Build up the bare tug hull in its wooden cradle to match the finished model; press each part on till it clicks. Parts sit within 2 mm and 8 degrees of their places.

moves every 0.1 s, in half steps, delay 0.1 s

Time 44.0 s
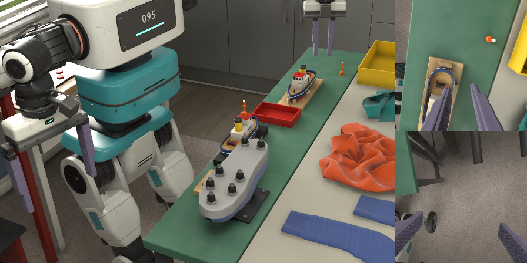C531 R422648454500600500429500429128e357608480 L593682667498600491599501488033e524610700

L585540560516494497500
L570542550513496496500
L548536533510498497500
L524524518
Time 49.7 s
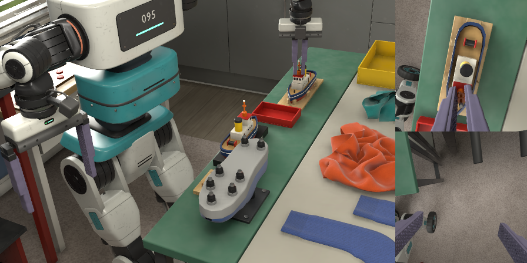C531 R422648454500600500429500429128e357608480 L566685644501600500599499485013e520609703

L498520501
L498520501
hold
L498514501
L498508501
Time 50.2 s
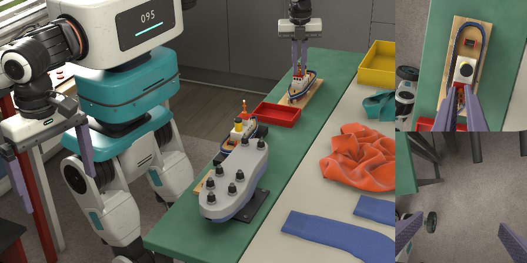C531 R422648454501600500429500429128e357608480 L566686643501600500599499485013e520609703

L500504500
L500498500
hold
hold
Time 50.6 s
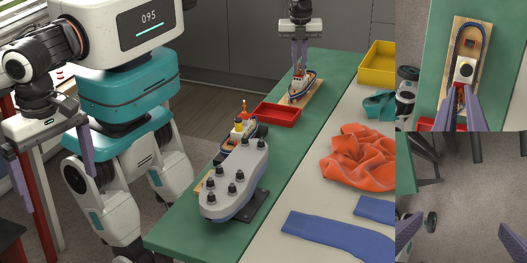C531 R422648454500600500429500429128e357608480 L566686644500600500599500485013e520609703

hold
L500498500500500500527
hold
hold
hold
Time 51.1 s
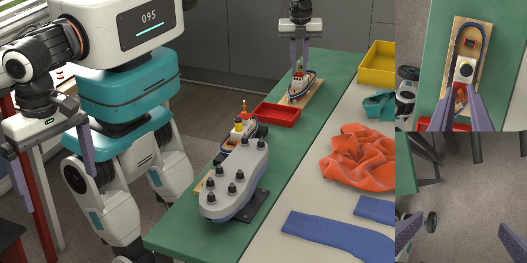C531 R422648454500600500429500429128e357608480 L566685644500600500599500485040e520609703

hold
hold
L500496500
L500486500
L497460497
